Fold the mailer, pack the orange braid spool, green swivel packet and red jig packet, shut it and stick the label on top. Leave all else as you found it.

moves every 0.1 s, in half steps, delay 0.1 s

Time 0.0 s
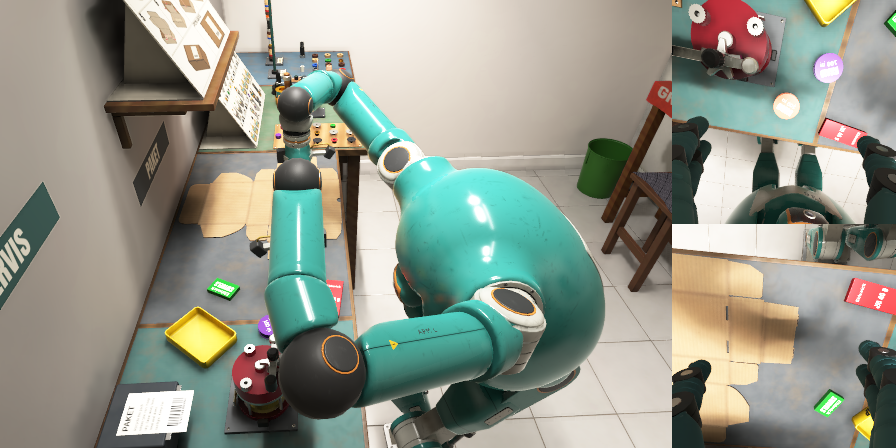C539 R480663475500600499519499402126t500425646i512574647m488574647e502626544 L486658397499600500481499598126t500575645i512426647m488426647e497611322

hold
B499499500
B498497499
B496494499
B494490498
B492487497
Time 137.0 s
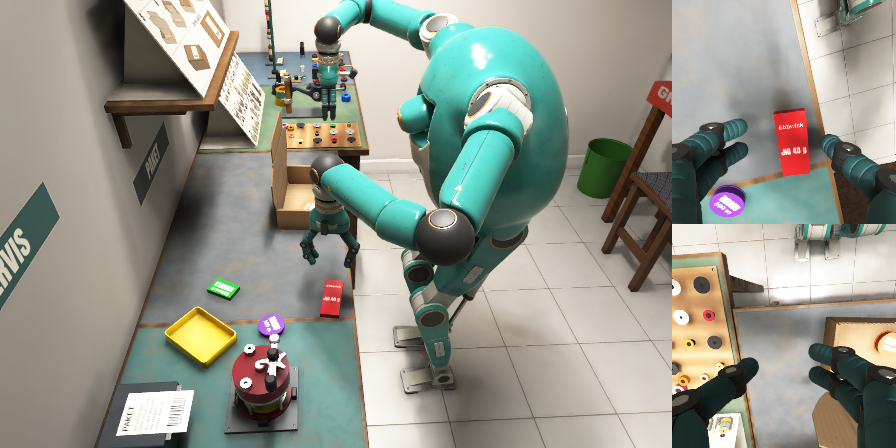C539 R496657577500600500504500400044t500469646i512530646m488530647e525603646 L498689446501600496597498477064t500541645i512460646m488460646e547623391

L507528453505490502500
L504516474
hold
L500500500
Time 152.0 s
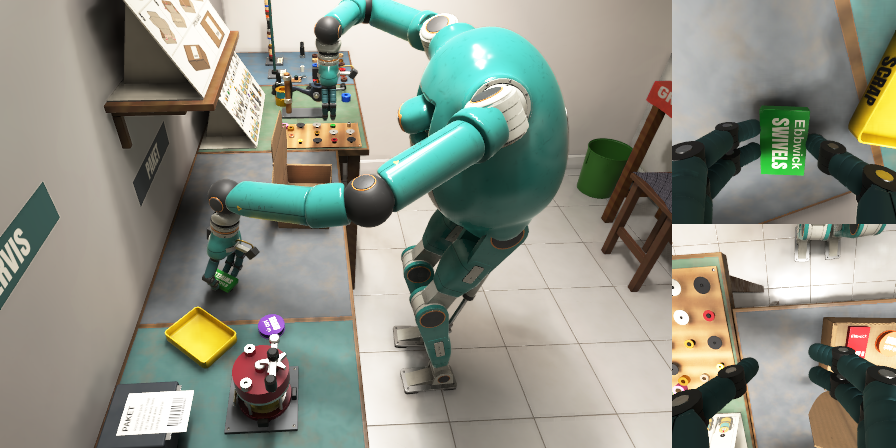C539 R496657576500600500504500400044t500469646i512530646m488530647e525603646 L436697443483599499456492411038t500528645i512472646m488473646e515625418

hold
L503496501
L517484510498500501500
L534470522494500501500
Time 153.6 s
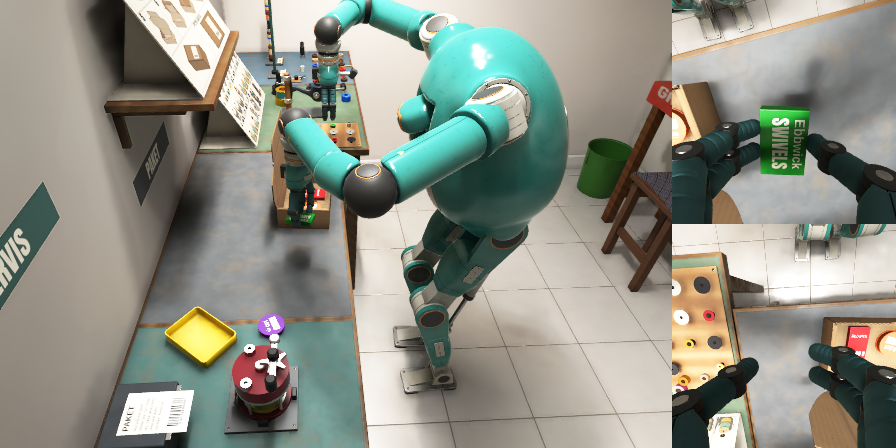C539 R496657577500600500504500400044t500469646i512530646m488530647e525603646 L481677479501600491476492403038t500528645i512472646m488473646e515618417

L514482614507488497500
L503488615508488499500
L496500614506486499500
L493510613505486502500e471508592
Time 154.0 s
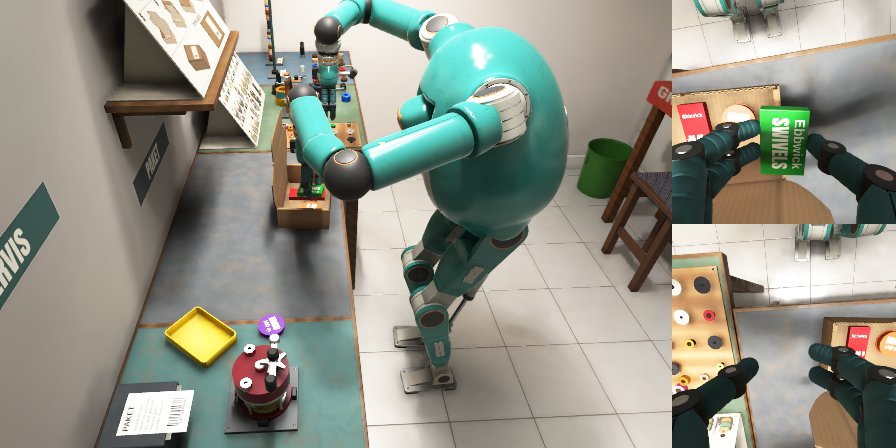C539 R496657577500600500504500400044t500469646i512530646m488530647e525603646 L485674504505600496484497401038t500528645i512472646m488473646e506620434

L493524602505488502500e479512584
L490534586503488503500e488516576
L490538570502490505500
L491536559
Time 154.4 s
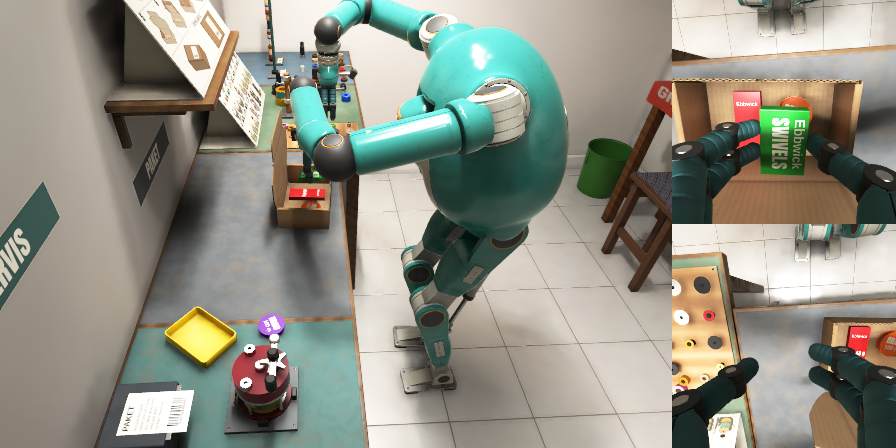C539 R496658577500600500504500400044t500469646i512530646m488530647e525603646 L484679526505600499494500400038t500528645i512472646m488473646e501623453

L493536549500498504500
L493530538501500506500
L496516521
L501506506
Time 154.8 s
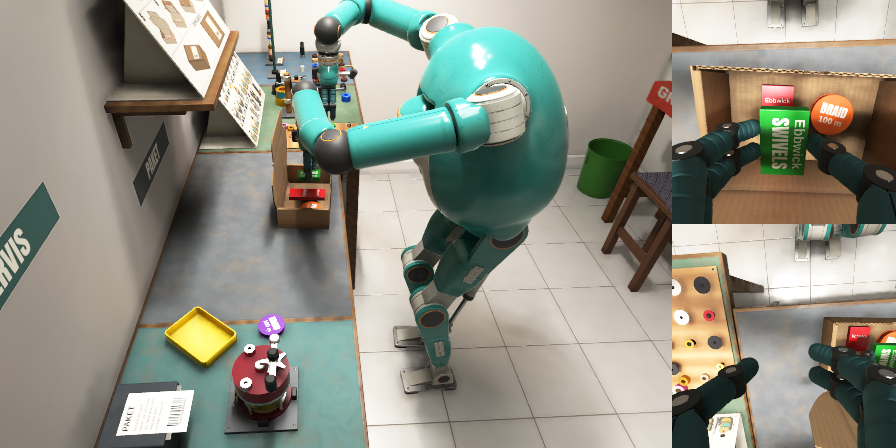C539 R496657577500600500504500400044t500469646i512530646m488530647e525603646 L483686537501600500496500400038t500528645i512472646m488473646e501626464

hold
hold
L498524505500498500500
L495548509
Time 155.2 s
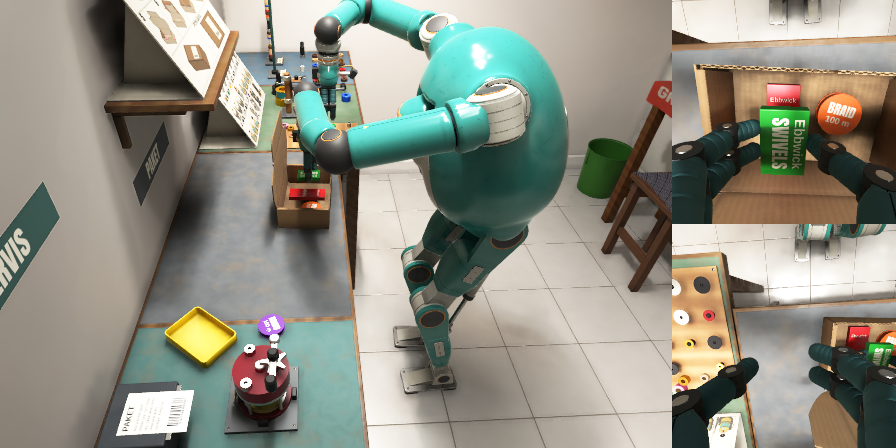C539 R496657577500600500504500400044t500469646i512530646m488530647e525603646 L483687538500600500496500400038t500528645i512472646m488473646e501627464

L497558508
L499554503
L499542498
L502526499
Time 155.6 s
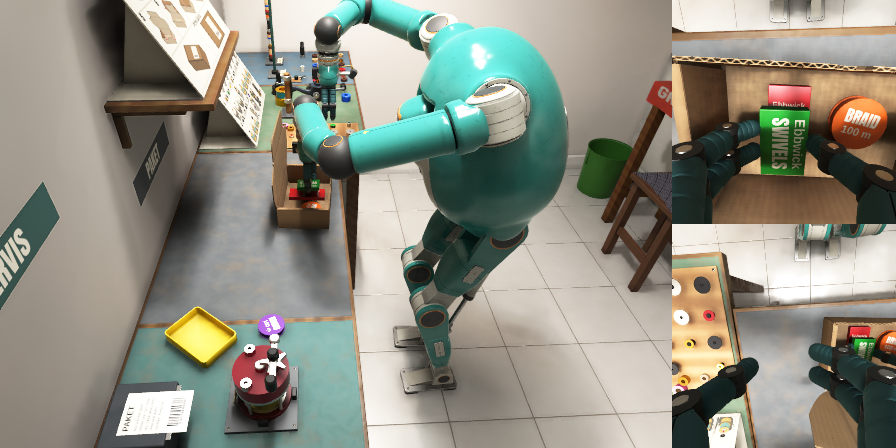C539 R496657577500600500504500400044t500469646i512530646m488530647e525603646 L482698539500600500497500400038t500528645i512472646m488473646e503632467

L500510500
L500504500
hold
hold
Rt500504500i500497501m500496500 Lt500496499
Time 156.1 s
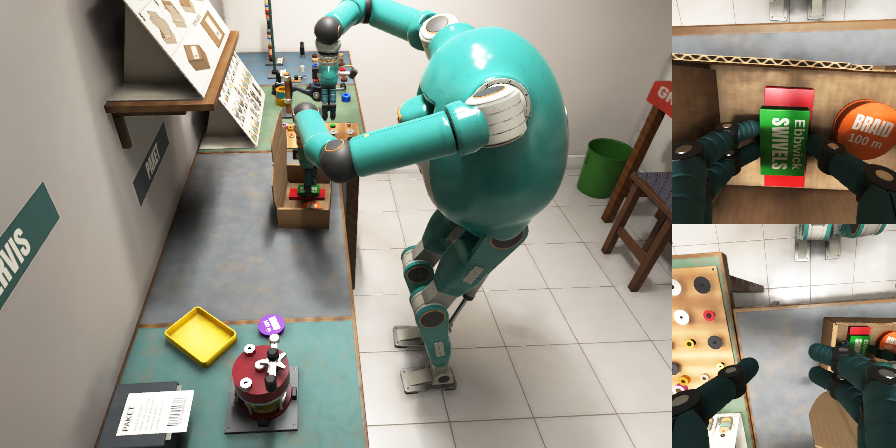C539 R496657577500600500504500400044t500469646i512530646m488530647e525603646 L482701539500600500497500400038t500527645i512472646m488473646e504634467

Rt500505500i500496501m500495500 Lt500499500i500501500m500501500
Rt500502500i500499500m500499500 Lt500501500i500499500m500499500
Rt500504499i500497499m500497499 Lt500502500i500498500m500498500
Rt500501500i500499500m500499500 Lt500503500i500496500m500496500
Rt500504499i500496499m500497499 Lt500504500i500496500m500496500
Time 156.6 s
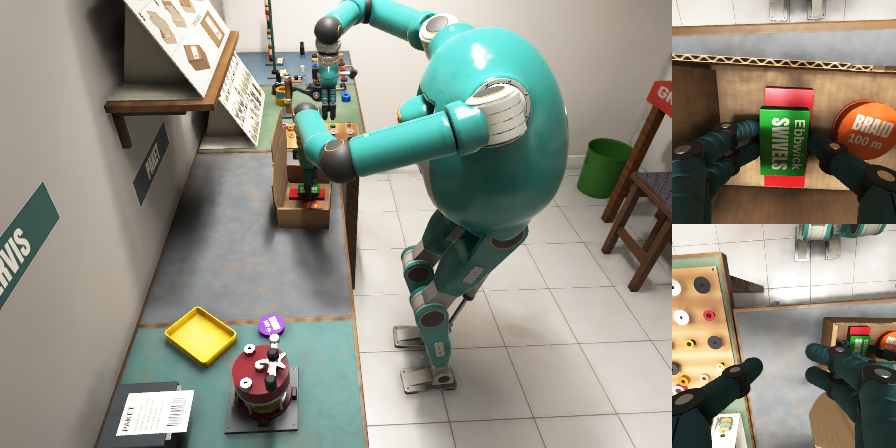C539 R496657577500600500504500400036t500473645i512527646m488526646e525603646 L482701539500600500497500400041t500529645i512471647m488471647e504634467

Rt500506498i500495499m500495499 Li500497500
Rt500500501i500499500m500500501 Lt500503500
Rt500498501m500501501
hold
L500492500
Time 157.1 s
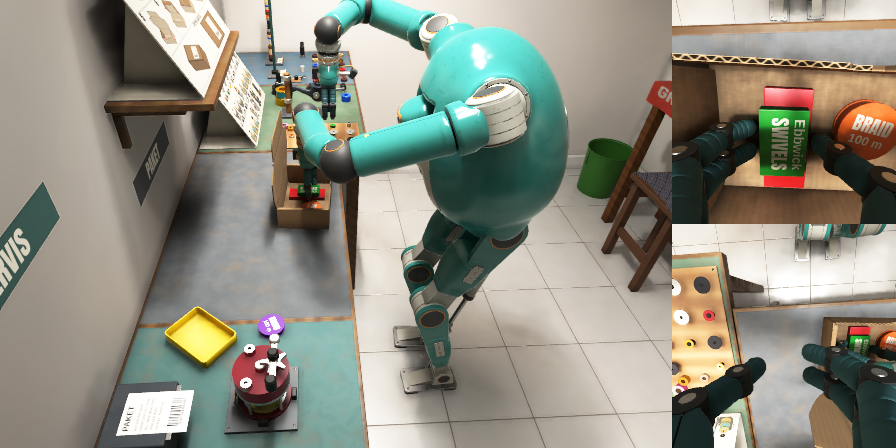C539 R496657577500600500504500400032t500475646i512524646m488525647e525603646 L482701539500600500497500400048t500533645i512468646m488468647e504634467

L500456500
L499422498
L500424489501500502500
R498500501499502498500 L502444475503502503500
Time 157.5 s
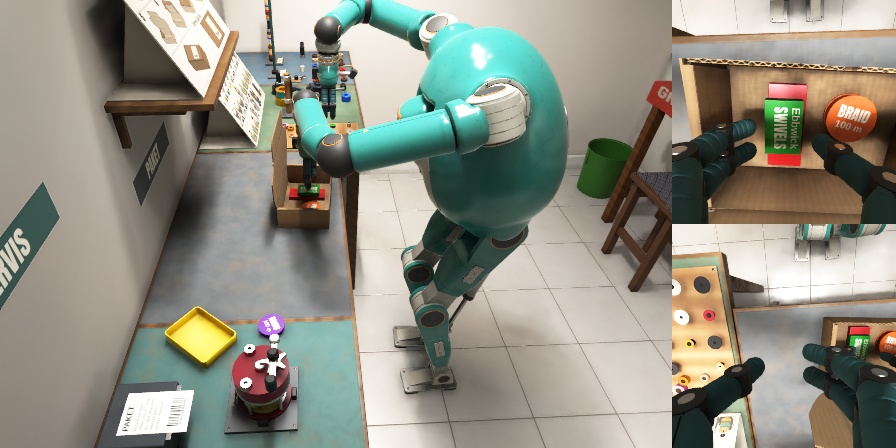C539 R496657577500600500504500400033t500474646i512524646m488525647e525603646 L482690539500600501497501400048t500533645i512468646m488468647e502630466

R480496505490516487500 L504456455508512507500e496476432
R462490508479532477500 L505458434511526515500
R455488512474540472500 L507460413511540519500
R455488512474540472500 L507460398508550518500
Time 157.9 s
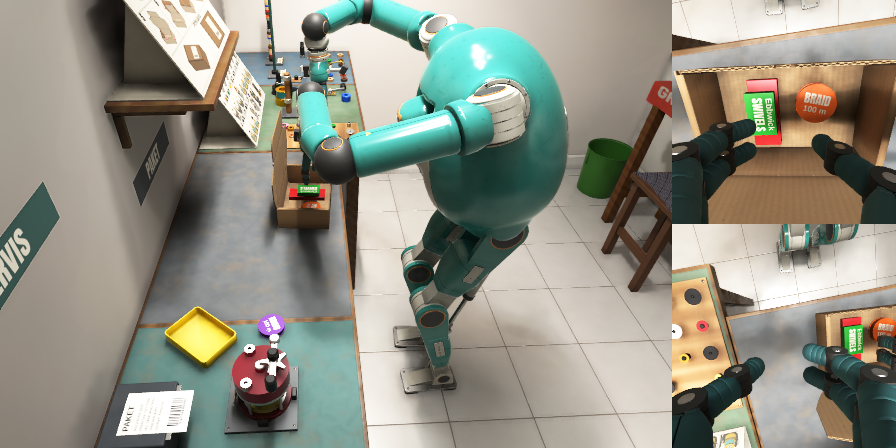C539 R491656577511599488488490401033t500474646i512524646m488525647e526603647 L483680527492599508483506402048t500533645i512468646m488468647e502625452

R457490511473540473500 L505468388504552514500
R457490511473540473500 L501474385502550510500
R455490512474540472500 L492478385499548507500
R455490512474540472500 L482478387498550510500
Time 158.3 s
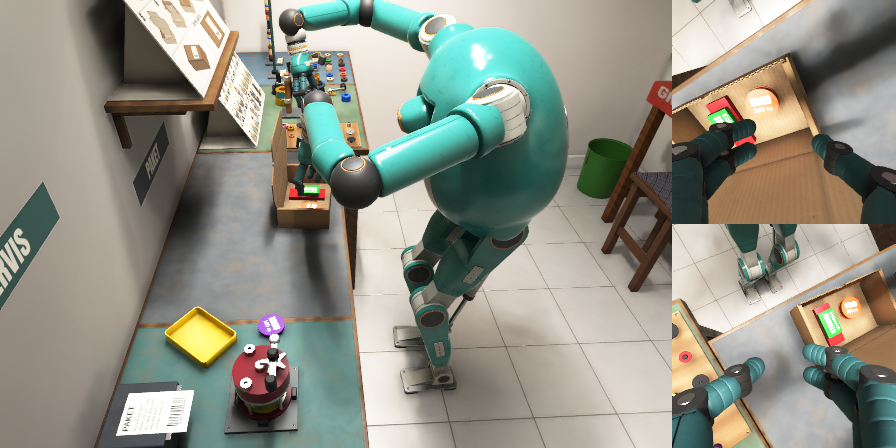C539 R482653579524590463456476413033t500474646i512524646m488525647e527606648 L483673503486598515447506415049t500533645i512468646m488468647e510619425

R457492511474540472500 L467478392502552514500
R458492510474540472500 L451476399505556520500
R458492510474540472500 L431472410508558527500e562472442
R457490513474540472500 L419470422512558532500
